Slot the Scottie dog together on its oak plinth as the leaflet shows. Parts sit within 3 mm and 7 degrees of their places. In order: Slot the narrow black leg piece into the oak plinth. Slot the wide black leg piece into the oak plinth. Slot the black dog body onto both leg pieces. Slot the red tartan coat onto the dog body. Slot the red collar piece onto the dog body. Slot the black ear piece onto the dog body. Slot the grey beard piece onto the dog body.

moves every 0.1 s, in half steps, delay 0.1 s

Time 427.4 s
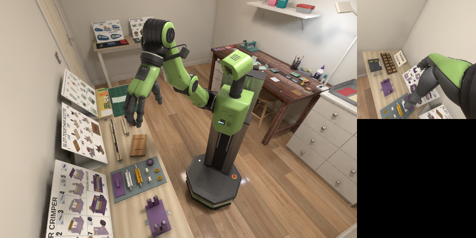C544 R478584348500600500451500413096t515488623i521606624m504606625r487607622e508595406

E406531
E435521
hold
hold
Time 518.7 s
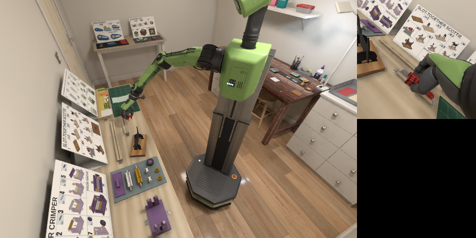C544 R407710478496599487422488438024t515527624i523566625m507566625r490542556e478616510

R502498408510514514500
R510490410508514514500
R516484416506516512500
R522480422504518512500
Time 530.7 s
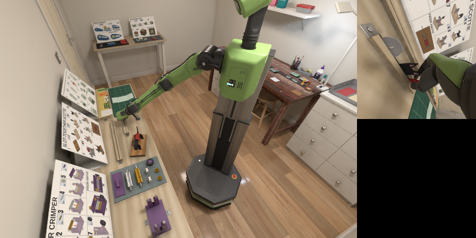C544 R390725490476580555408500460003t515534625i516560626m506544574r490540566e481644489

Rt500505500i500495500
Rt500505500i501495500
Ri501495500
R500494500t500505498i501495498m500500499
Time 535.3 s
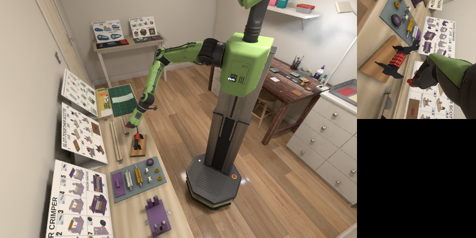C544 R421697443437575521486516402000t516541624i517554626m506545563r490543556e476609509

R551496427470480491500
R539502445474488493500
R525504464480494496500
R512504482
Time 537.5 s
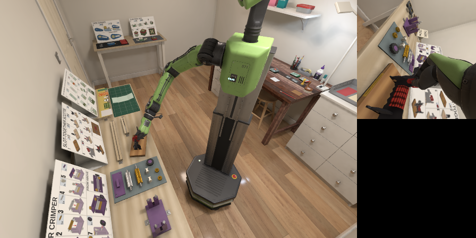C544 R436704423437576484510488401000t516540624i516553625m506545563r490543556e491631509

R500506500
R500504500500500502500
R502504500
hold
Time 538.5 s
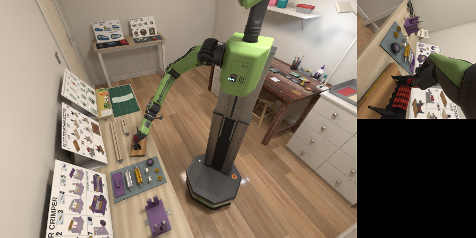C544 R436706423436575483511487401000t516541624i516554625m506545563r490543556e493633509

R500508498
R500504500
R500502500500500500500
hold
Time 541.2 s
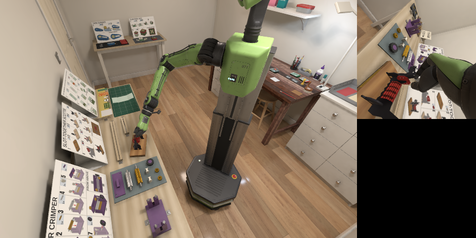C544 R434696425437577489515499401004t515534624i516560626m507544574r490540566e481617510

R473474531528516513500
R467484541522526510500
R463492549516534508500
R457502555508538506500
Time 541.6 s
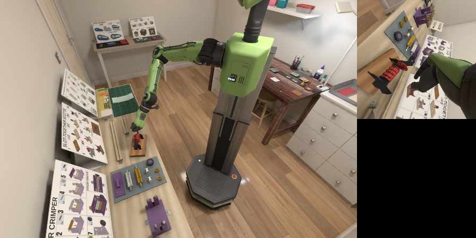C544 R428691433431572510506519402004t515533624i516560626m507544574r490540566e473605507

R453510557504538506500
R451516559498538504500
R453522561494538502500
R455524557490538500500
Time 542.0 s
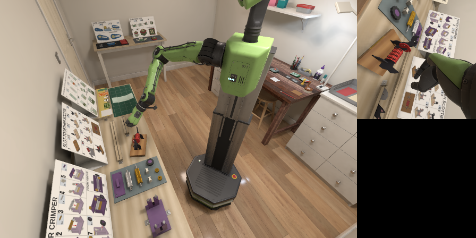C544 R420692444433569529482523404004t515533624i516560626m507544574r490540566e474607508

R459526553488536500500
R461526547488536502500
R463526543488536502500
R465524539486536502500
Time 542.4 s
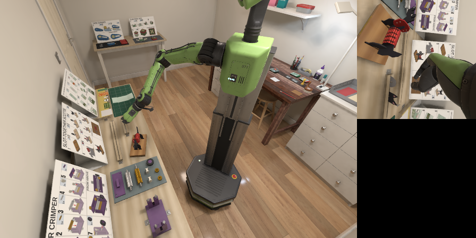C544 R410698458444572542453515413004t515533624i516560626m507544574r490540566e478613508

R465522537486536502500
R467522535488536502500
R469522533488536502500
R471520531488536502500
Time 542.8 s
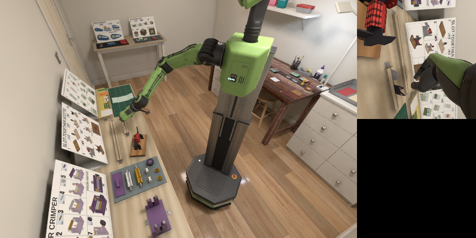C544 R403703466456576548432506427004t515533624i516560626m507544574r490540566e481622506

R471518531488536504500
R473516529488536504500
R477514526488534504500
R484508518490526502500
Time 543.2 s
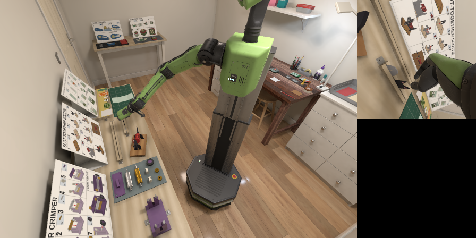C544 R398708473467580551415499447004t515533624i516560626m507544574r490540566e483629501

R490504512494518502500
R494500506496510502500
hold
hold
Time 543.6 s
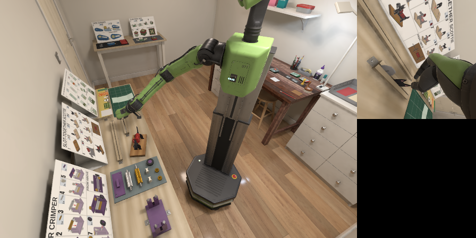C544 R396710476474582551408495461004t515533624i516560626m507544574r490540566e483632498

hold
R502500500
R502506500e500508500
R500516500e500516500
R500518498e500520500
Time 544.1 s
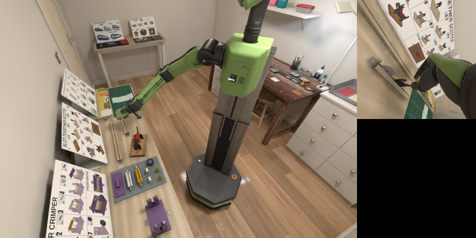C544 R396711476474582551408495461004t515533624i516560626m507544574r490540566e483632498

R500510498
hold
hold
hold
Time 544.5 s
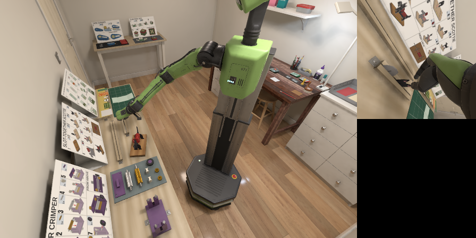C544 R396713476474582551408495461004t515533624i516560626m507544574r490540566e483635498

hold
hold
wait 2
R500514500502500496500t500497500i500503500
R500530500504498494500
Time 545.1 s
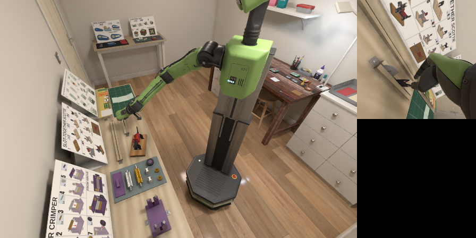C544 R396713476474582551408495461004t515533624i516560626m507544574r490540566e483635498

R500542500500500492500
R498546500498500494500i499501500
R500538500496500496500
R502524500496500498500
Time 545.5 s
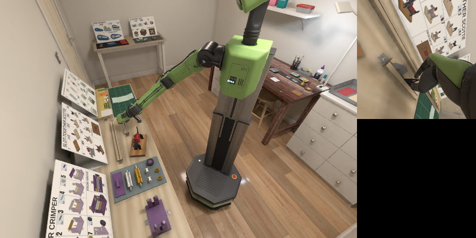C544 R396722476478583551408500460008t515531624i515563626m507544574r490540566e484641491

R502510500
hold
R500500500
hold
Rt500504500i501495500
Rt500505500
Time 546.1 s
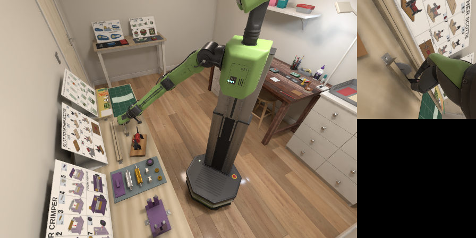C544 R396724476478584550408500460008t515531624i515563626m507544574r490540566e484643489

Rt500505500i501494500
Rt500505500i501494500
Rt499504500i500495500
Rt500505500i501494500
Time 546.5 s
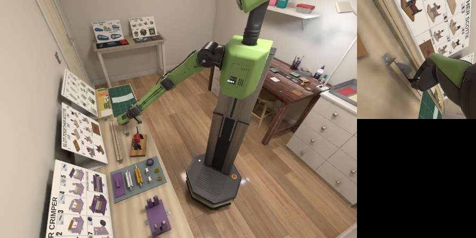C544 R396724476478584550408500460000t515536624i516557626m507544574r490540566e484643489

R500498500t500505500
R500494500t500503499
R500490500502500500500t501506497i501492497m500500498r500501498
R500482500504500502500t501510496i501488495m500500497r500500497
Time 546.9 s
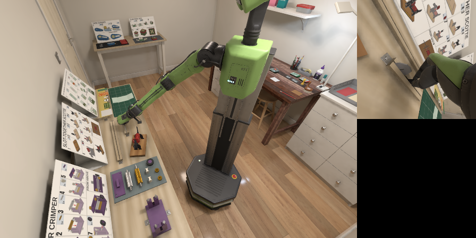C544 R396724476478584550408500460000t515539625i517554626m507544574r490540566e484642489

R500476500m500500497r500500497
R502476500504500502500i502490496m500500497r500500497
R502478500504500502500m500500497r500500497
R500486498t502511497m500500497r500500497
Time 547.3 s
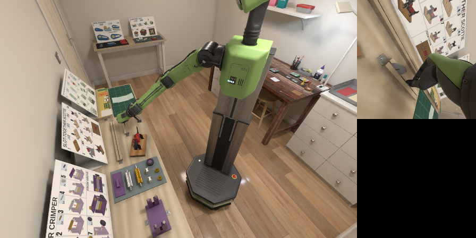C544 R396719476477582552408499460000t515539624i517552625m507544571r490540563e484640492

hold
Rm500500497r500501497
hold
hold
R502480488500500502500m500500497r500501498
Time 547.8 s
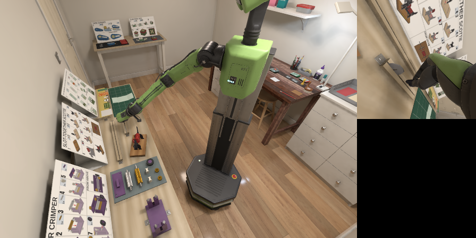C544 R396718476477582552408499460000t515540624i517553626m507544566r490541558e483639493

R503458474500500504500
R501432458502498508500
R503418448504496510500m500501499r500501499
R503408442504494512500
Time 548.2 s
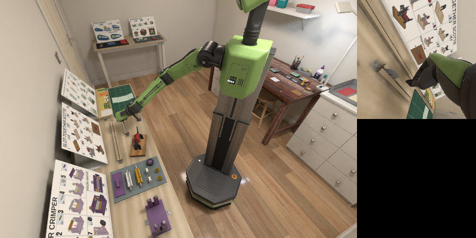C544 R396710471474581553409496460000t515540624i517553626m507544564r490542556e482636496

R505410440502494512500
R505412436498496512500
R503420436494498512500
R501448452490502508500
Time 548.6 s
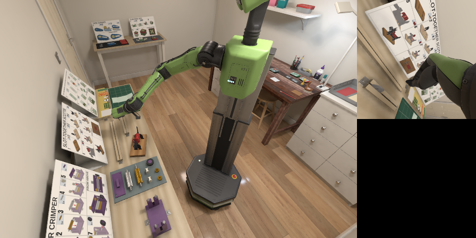C544 R397691459464578552411488456000t515540624i517553626m507545563r490543556e478627499

R501478470488506504500
hold
R500498496
hold
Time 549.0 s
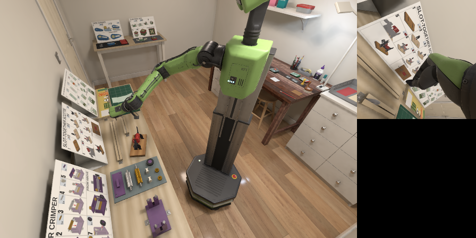C544 R397684451463580548410482459000t515540624i517553626m507545563r490543556e476626498

hold
hold
B500500505
B500500515
B500500527
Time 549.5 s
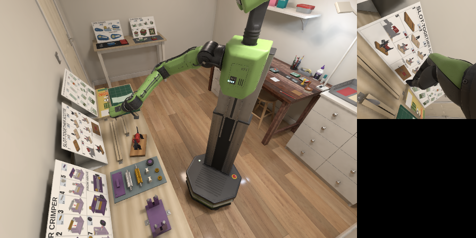C544 R397684451462580547411482459000t515540624i517553626m507545563r490543556e476626497

R500500496 B500500537
B500500546
B500500555
R502498498 B500500564
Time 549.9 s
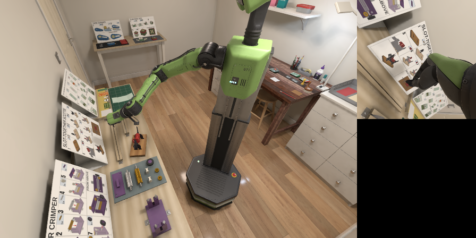C544 R398684432458580543415482450000t515540624i517553626m507545563r490543556e472627486

B500500570
B500500576
R501500498t503510496 B500500579
B500500582
